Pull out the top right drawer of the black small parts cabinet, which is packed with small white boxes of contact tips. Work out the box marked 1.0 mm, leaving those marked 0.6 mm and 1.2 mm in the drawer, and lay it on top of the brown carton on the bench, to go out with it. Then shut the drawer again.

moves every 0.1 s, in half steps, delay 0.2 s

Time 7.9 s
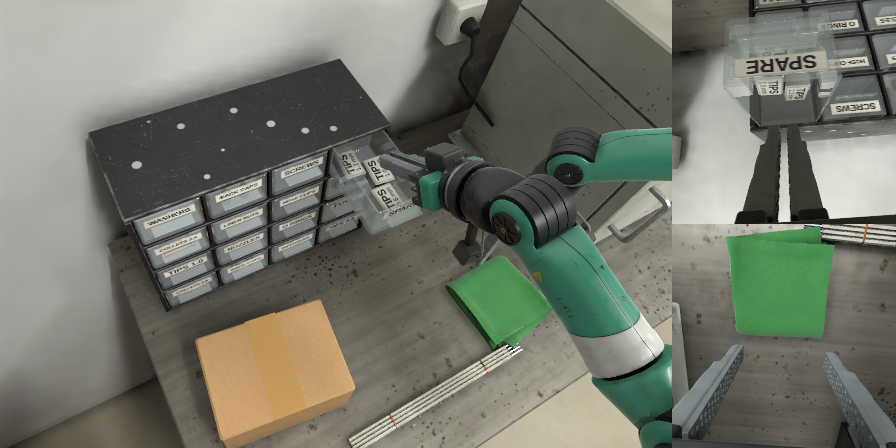C558 R590684356500600500413500451080e629580336 L532636363461559571413500451006e589606268

hold
L500504500
L501522510494504498500
L505544520488508495500
L506560532482514493500
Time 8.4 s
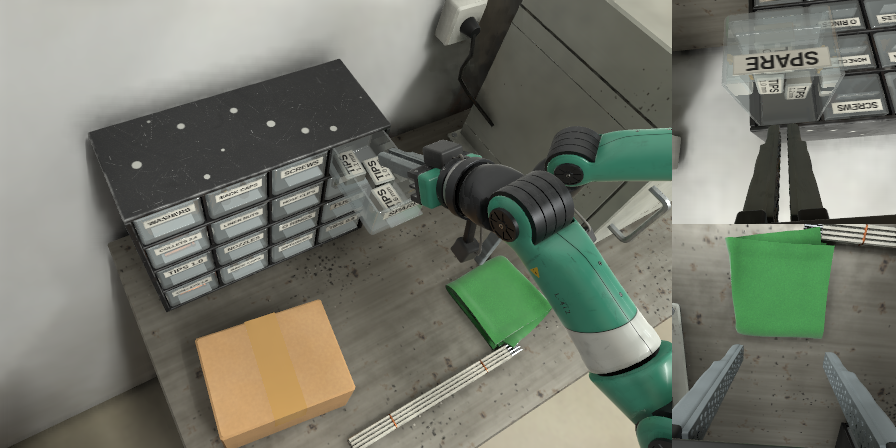C558 R590684356500600500413500451080e629580336 L532637363461559571413500452006e589606269

L506566534483514491500
L505560524484512493500
L503548514
L502534504496502498500
L500524502
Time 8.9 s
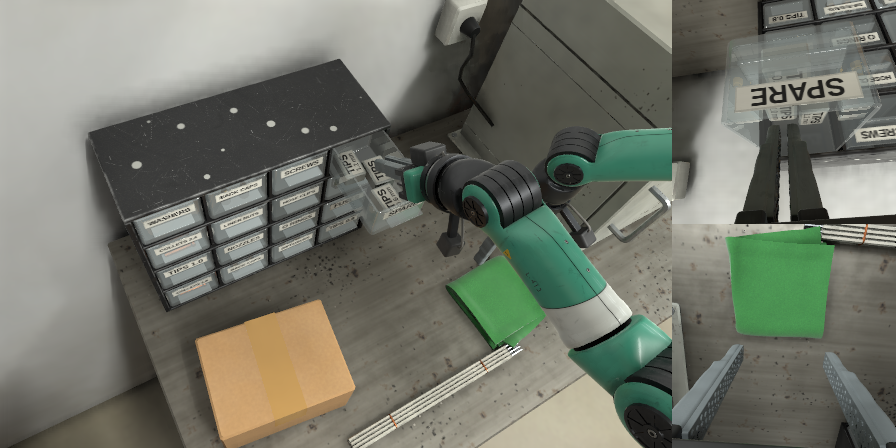C558 R590684356500600500413500451080e629580336 L533648369469567567409499458006e585604276

L498514500
L494508498
L490504493
L488504491
L488504491
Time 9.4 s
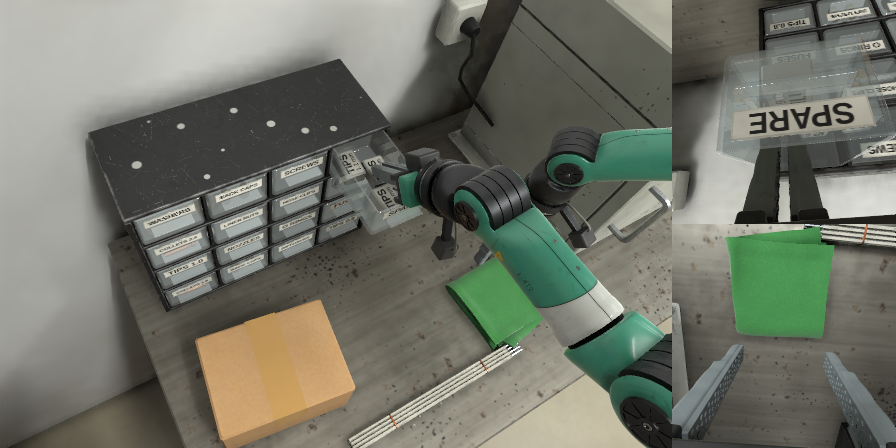C558 R590684356500600500413500451080e629580336 L532650369469567567409500458006e584604276

L490502491
L494494494
L498486494500500498535
L500480494505500488500
L502478494507500480500
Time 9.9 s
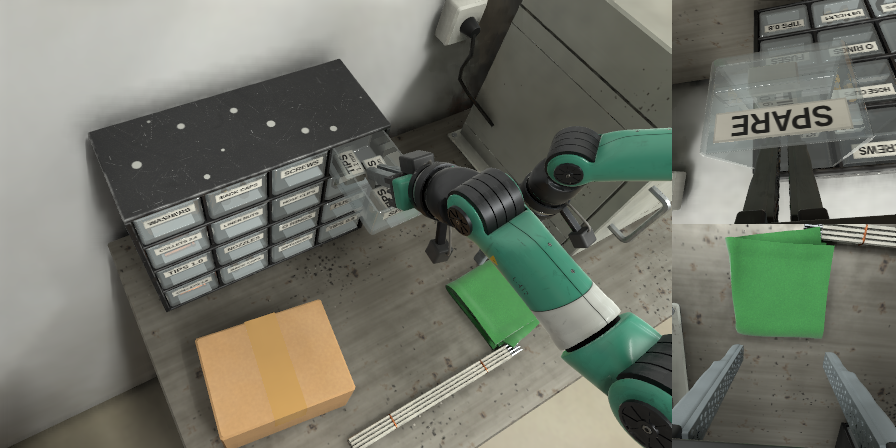C558 R590684356500600500413500451080e629580336 L531650367469568567409500458007e584604276

L504484494507500480500
hold
hold
hold
hold
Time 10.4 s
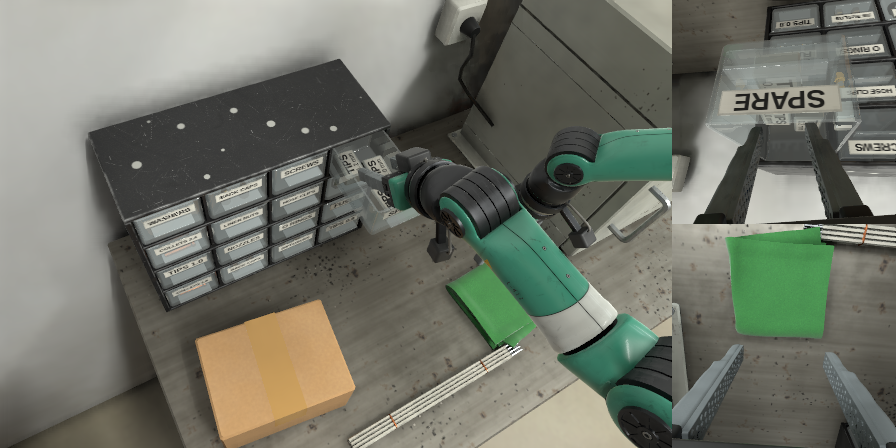C558 R590684356500600500413500451080e629580336 L531647367476568569410510459041e583604275

L498500500500500500467
hold
hold
L500500500
hold
hold
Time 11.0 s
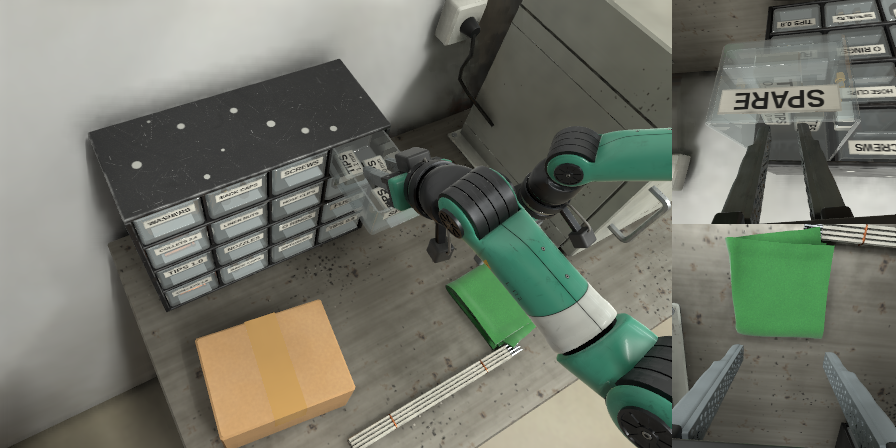C558 R590684356500600500413500451080e629580336 L531647367476568569410510459011e583604275

L502500502
L506504506498500506500
L509508515495500512500
L513514519493500516500
L511518519493500516500
L507516512
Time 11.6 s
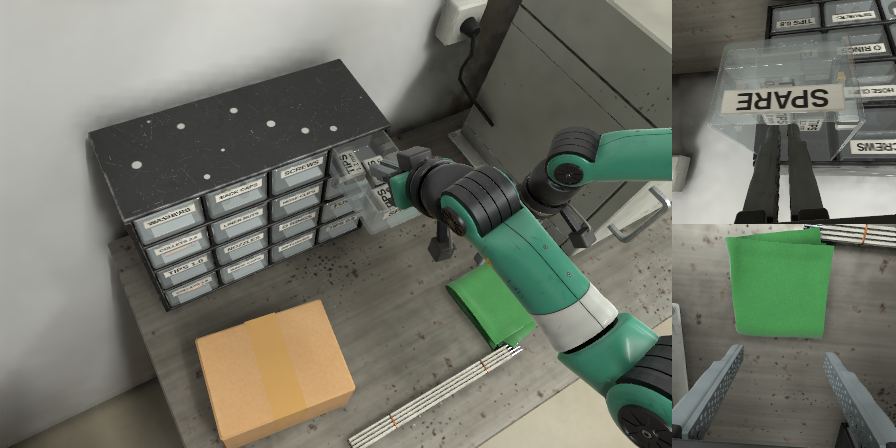C558 R590684356500600500413500451080e629580336 L532647368474568569409507458006e583604276

L504514506
L502512502
hold
L500506500
L502506500
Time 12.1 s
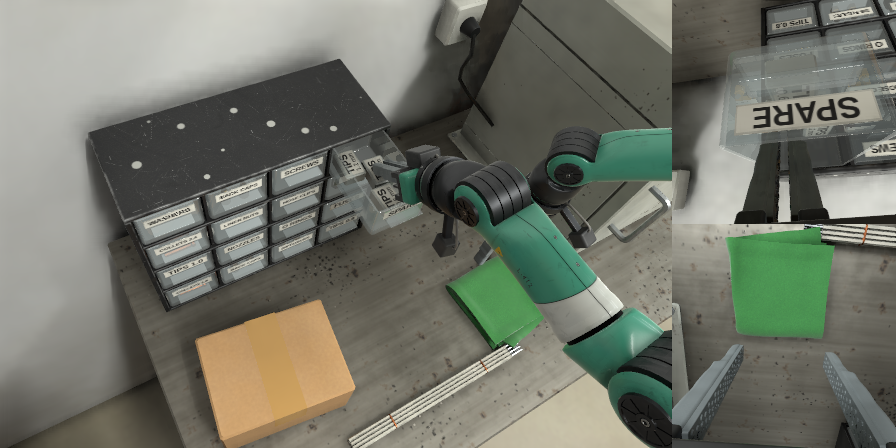C558 R590684356500600500413500451080e629580336 L533650370470568567409500458006e584604277

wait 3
L502508496
L500510494
L498510492
L497510490
L493510490
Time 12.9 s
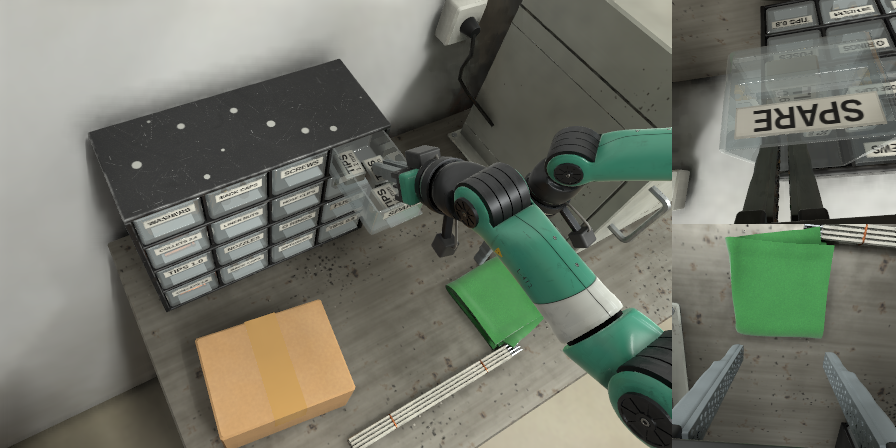C558 R590684356500600500413500451080e629580336 L533650370469567567409500458006e584604277

L491510489
L491510489
L493510490
hold
L498510494
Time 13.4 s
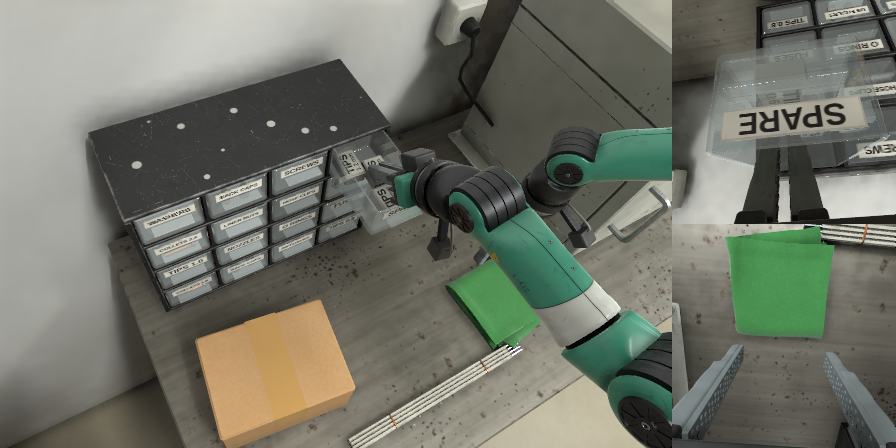C558 R590684356500600500413500451080e629580336 L531650369469567568409500458006e584604276

hold
hold
hold
L502500498496500498521
L502492498
L500488500498496496500
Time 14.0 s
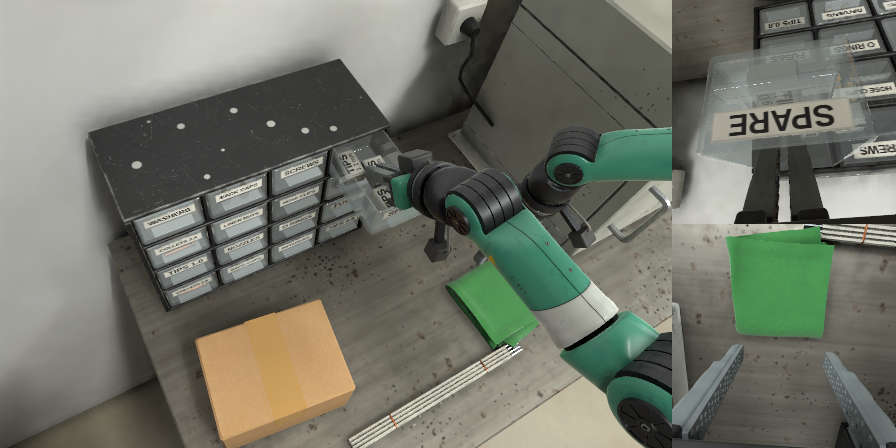C558 R590684356500600500413500451080e629580336 L530650368469567568409500458006e583604276

L498488504504492492500
L500492504509484483500
L502500502512476475500
L502508498514470471500
L500514496514468471500
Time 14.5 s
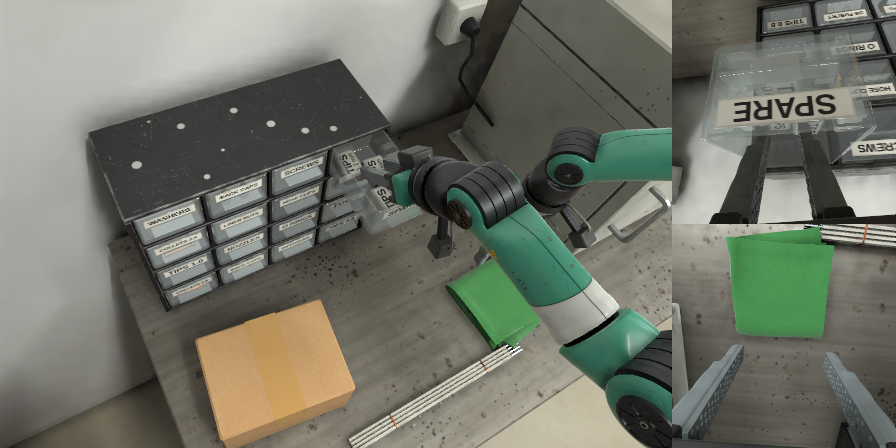C558 R590684356500600500413500451080e629580336 L530649368470568567411506454027e583604277

L500518496509476477500
L500518496
L498514496
hold
L496508492
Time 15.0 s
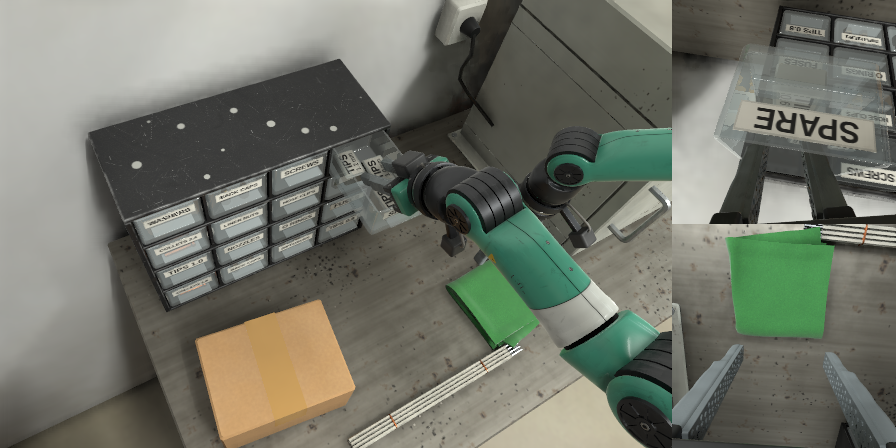C558 R590684356500600500413500451080e629580336 L531651368470568567422523442027e583604277

L492508492
L491508489
L490508491
L492508492
L494508494
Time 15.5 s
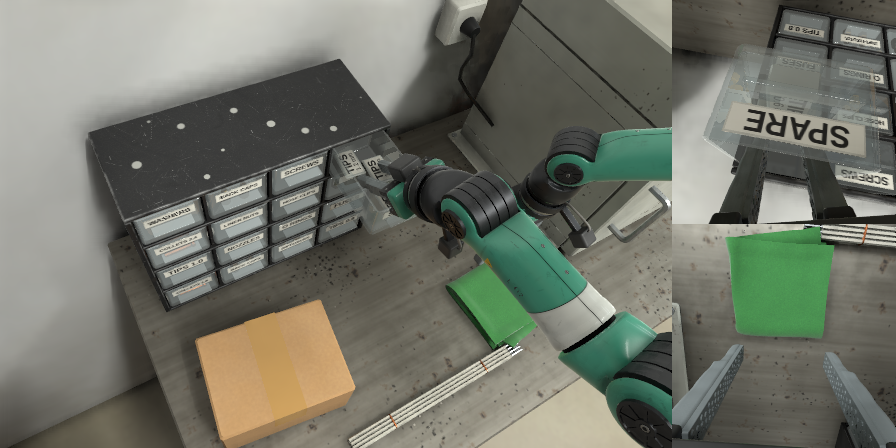C558 R590684356500600500413500451080e629580336 L529651367470567567422524441028e583604276

L496508494
hold
hold
hold
hold
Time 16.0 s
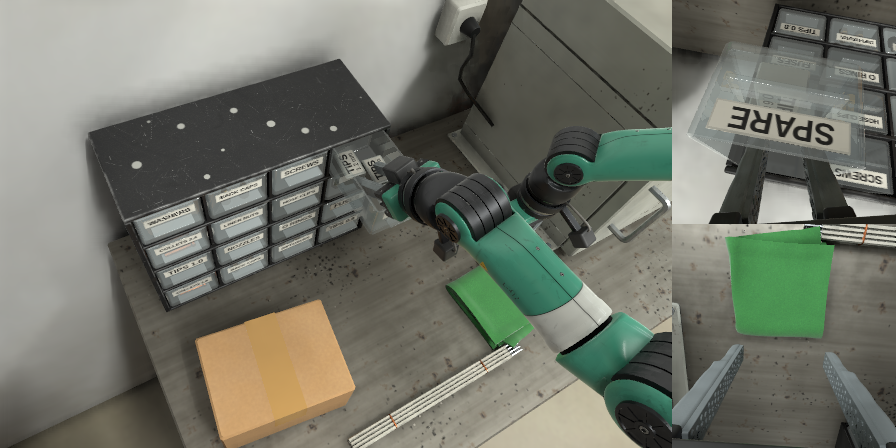C558 R590684356500600500413500451080e629580336 L528651366470567567422524441028e583604276

R500496500e498494500 L502504498
R500482500e498480500 L502490498e500482500
R500464500e498462502 L502472498e500466500
R502450500e496444502 L502454500e500450500
R502446498e502446500 L500446500e500444500
R502456498e502456498 L500456500e500452500
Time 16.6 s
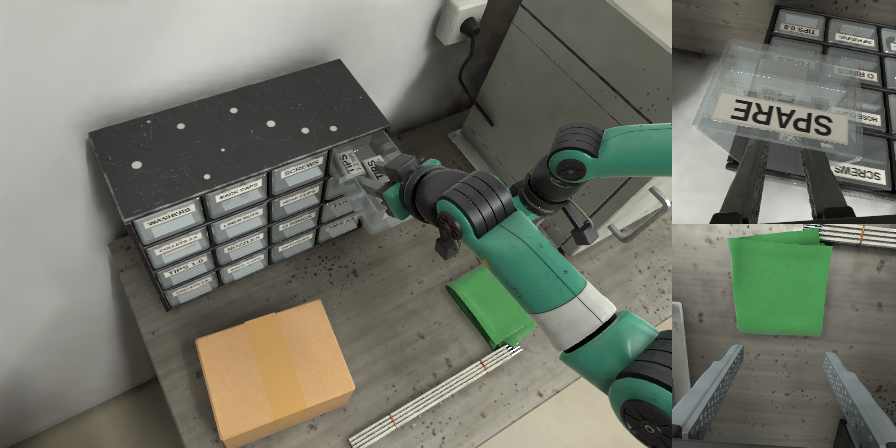C558 R590680356500600500413500451080e629576336 L528648366470568567422523441027e583600276

Re504474498
L500488500
R500496500
hold
hold
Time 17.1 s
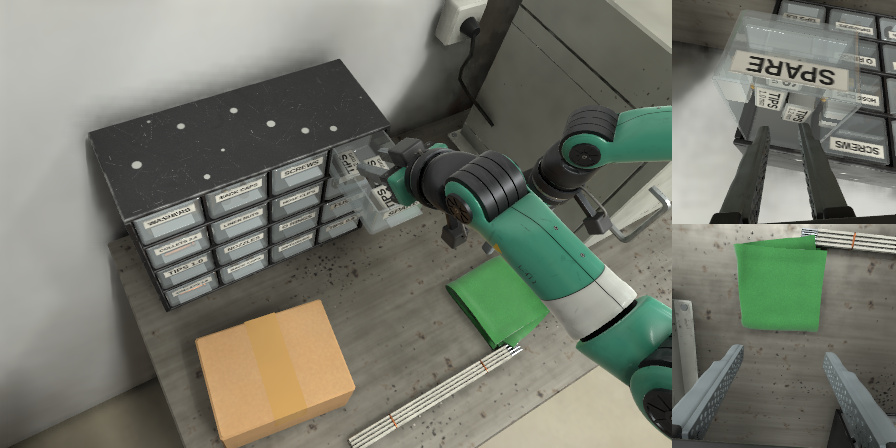C558 R590675356500600500413500451080e629570336 L528643366470568567422523441027e583594276

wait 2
L500500502 B499500500
L498500506 B497500500
L493500512 B494500500
L489500517 B491500500
L487500523 B489500500
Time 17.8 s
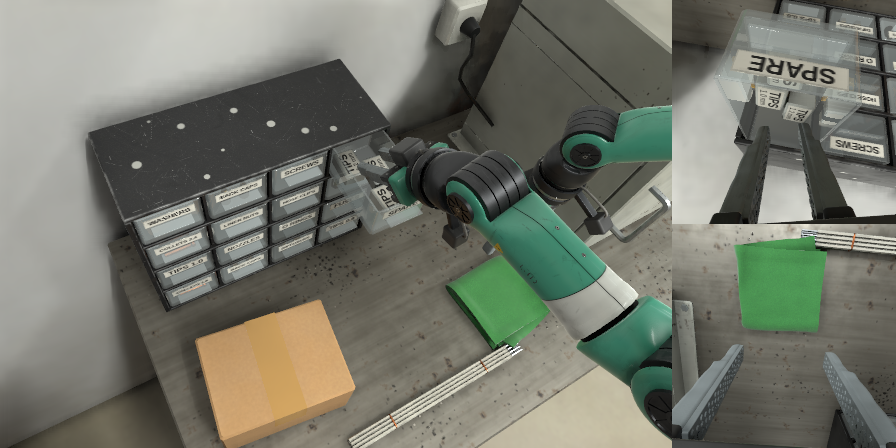C558 R591674355500600500413500451080e629570335 L528643366470568567422523441027e583594276

L484500527 B487500500
L482500531 B485500500
Re504504498 L480500535 B484500500
L480500535 B484500500
L480500537 B484500500
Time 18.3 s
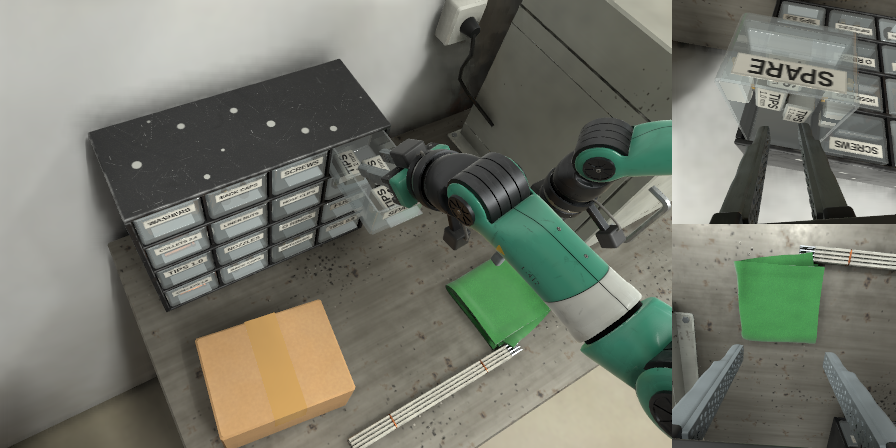C558 R594674349500600500413500451080e633570330 L528643365470568567422523441027e582592275

L480498535 B485500500
L482498531 B486500500
L484498529 B488500500
L489500523 B490500500
L491500517 B493500500
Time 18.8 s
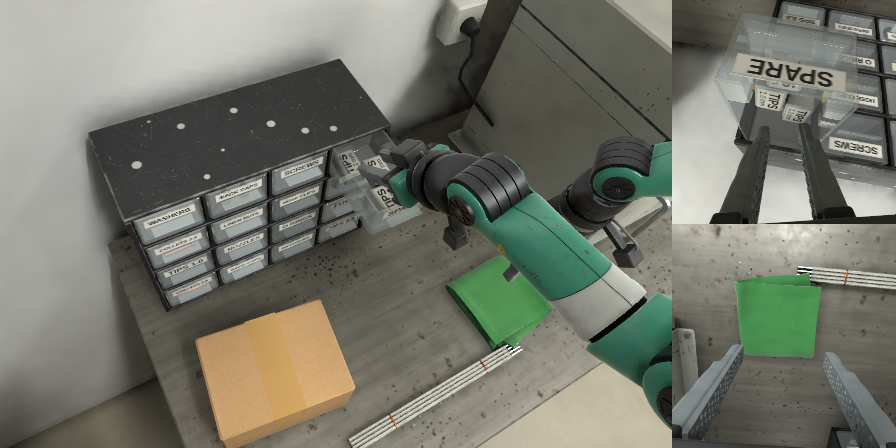C558 R598674343500600500413500451080e637570323 L528642365470568567422523441027e582589275

L493500512
hold
hold
hold
hold
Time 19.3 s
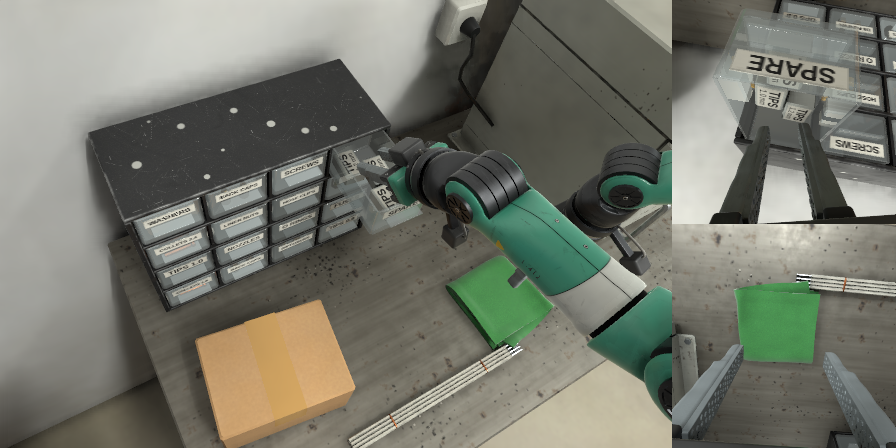C558 R599674341500600500413500451080e637570321 L528642366470568567422523441027e581587276

L512504503492512508503
L522508503485524517505
L526512502479534523500
L520516495476540525504
L515518491475542525500
L511520489473542522500
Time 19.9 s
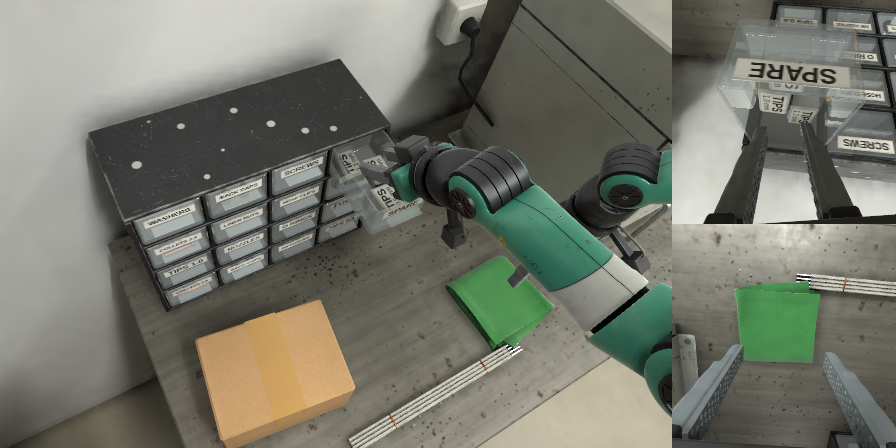C558 R599674341500600500413500451080e637570321 L531644367472571565415512449036e581587277

L509520486473544522500
L507522486473544520506
L505522488473544520500
L507524490473544520500
L504520496475544521500
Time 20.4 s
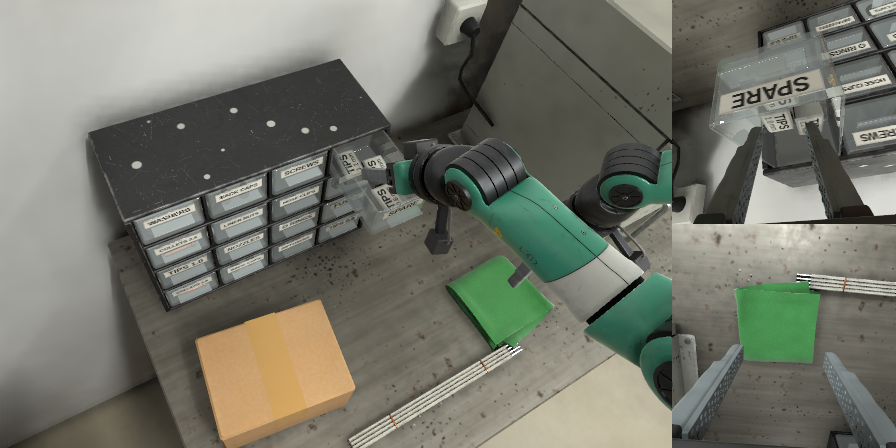C558 R598674341500600500413500451080e637570321 L532647364479578559403492475042e579585279

L504516498477544523500
L504512502479544523500
L504508504480542525500
L504504508482542525500
L503502510484540525500
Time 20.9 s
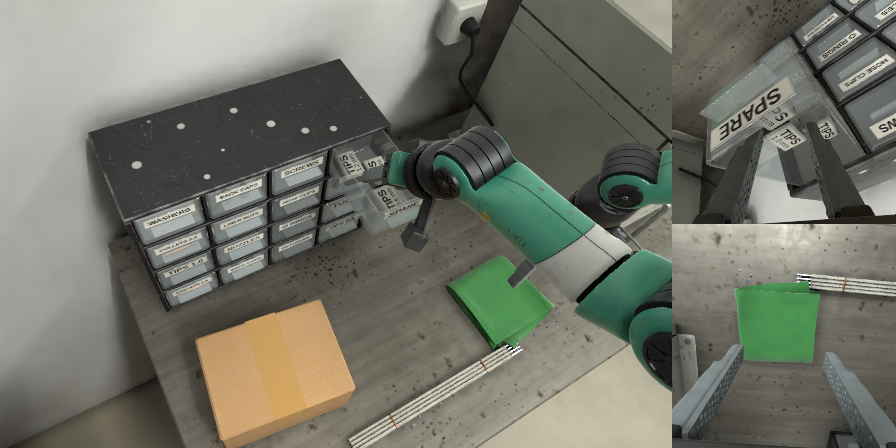C558 R599674341500600500413500451080e637570321 L533651364483584551403476507042e577582284

L503500510484540525500
L503498510487538523500
L504496508491528517500
hold
hold
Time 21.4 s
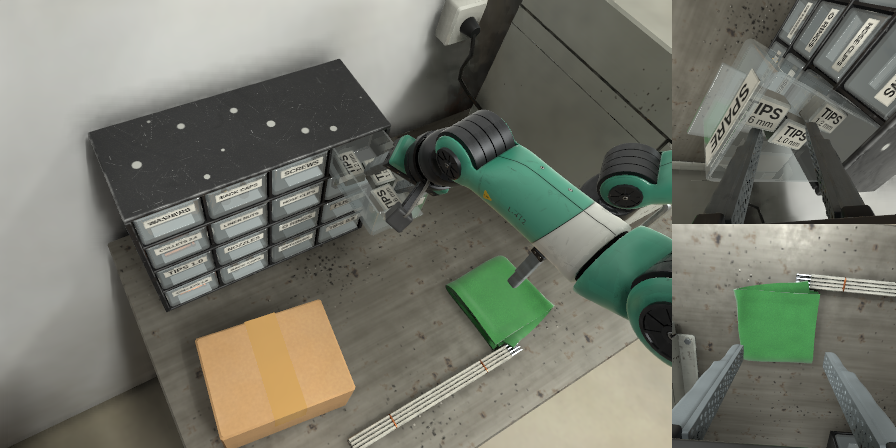C558 R599674341500600500413500451080e637570321 L534651365482586547414463535042e576579287

hold
hold
L500500504500504502500
L500500506500506504500
L498500508502504502500
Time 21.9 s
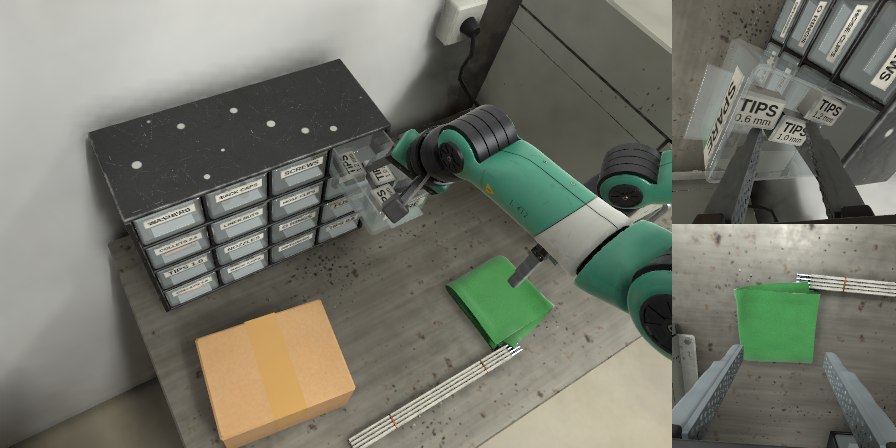C558 R599674341500600500413500451080e637570321 L534651366482586547417461539042e576579288

L496500508504494498500
L494502506507482490500
L492504504509474485500
L494502502507476486500
L496502502505484490500
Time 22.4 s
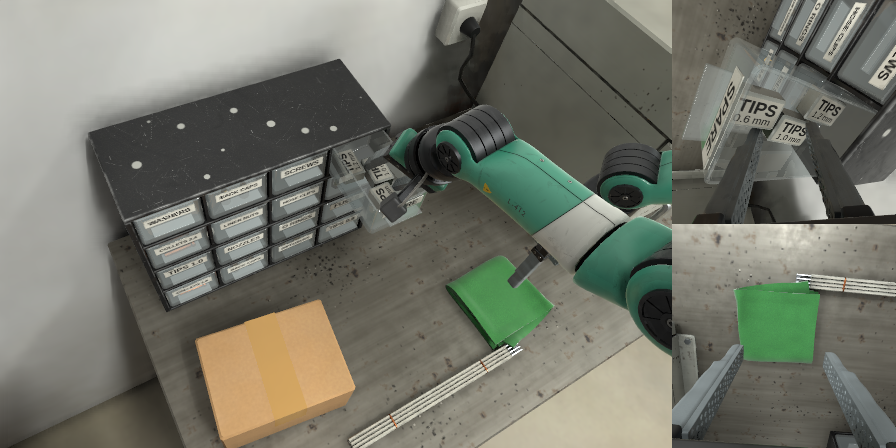C558 R599674341500600500413500451080e638570321 L533651367482586548414462535042e575578288

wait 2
L500500500
hold
L500500500500502502500
L502498502502510508500
L502496504505518516500
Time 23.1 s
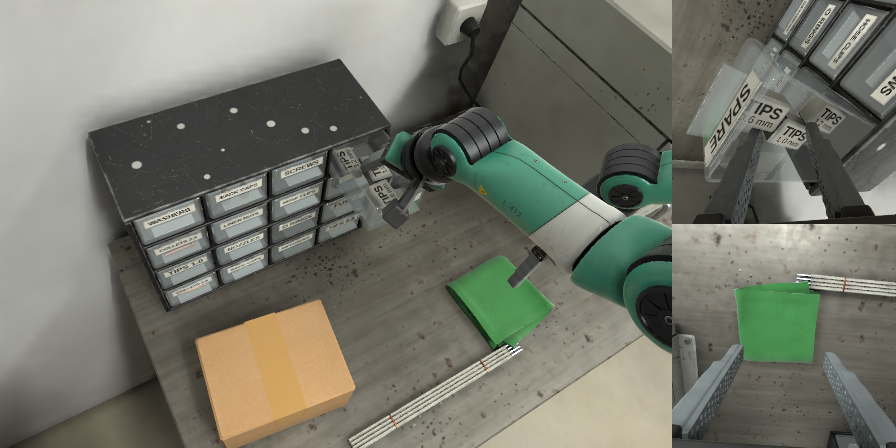C558 R599674341500600500413500451080e638570321 L533651367482585549411465528042e575578289

L504496506505522520500
L502496508507520520500
L500498508507510512500
L498500506510498505500
L494500504514486495500
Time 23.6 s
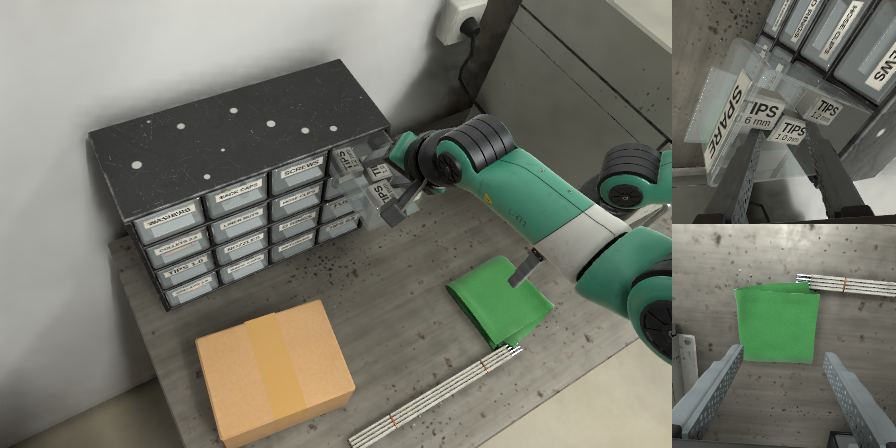C558 R599674341500600500413500451080e638570321 L533651368479582553418456536042e577581286

L494502502517478489500
L492504502517474483500
L494504500517472481500
L496504500513478485500
hold
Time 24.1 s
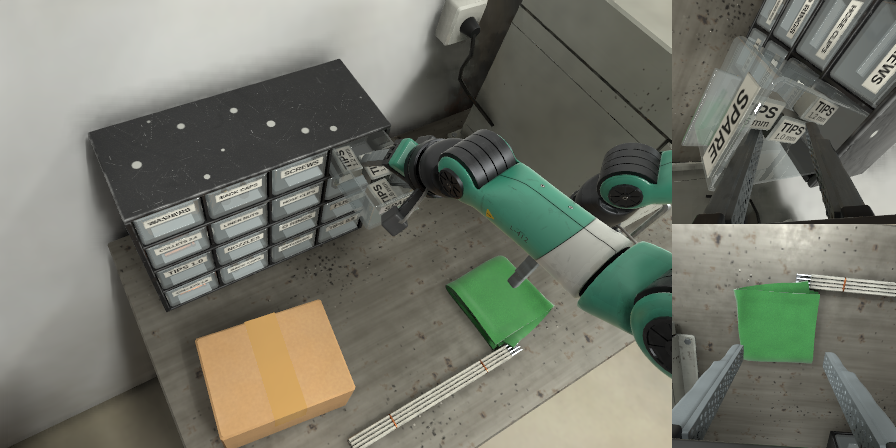C558 R599674341500600500413500451080e638570321 L532651369477578558413457524042e577582284

hold
L500502500
hold
hold
L498502500504492492500
L496504498509482485500
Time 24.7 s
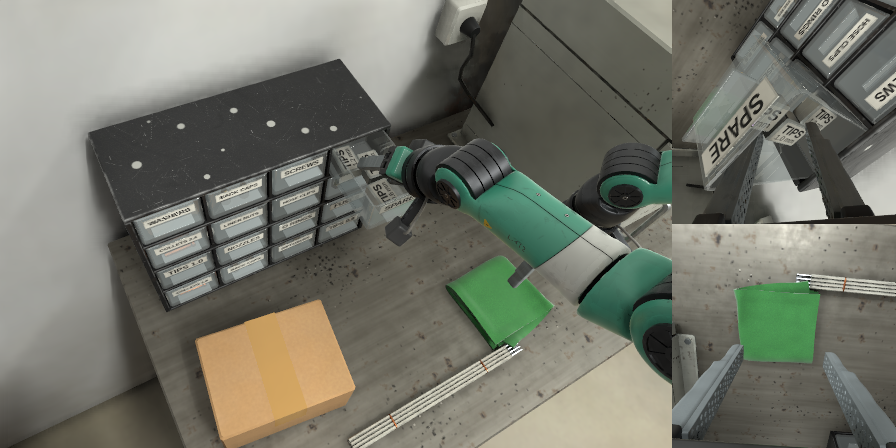C558 R599674341500600500413500451080e638570321 L531651369476576560409461515042e577582284

L496506498515474477500
L496506498518468475500
L496506500518468473500
L496506500518466471500
L496506500518466469500
